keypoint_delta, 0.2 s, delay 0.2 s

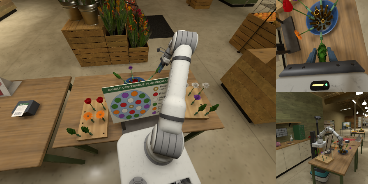R 181 623 691, -39 89 -24, 0 26 96, 37. Base. Head -14 54. Camera 830, 0 81 59, 100 0 0

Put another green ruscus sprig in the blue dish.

R476524513498502506498499498
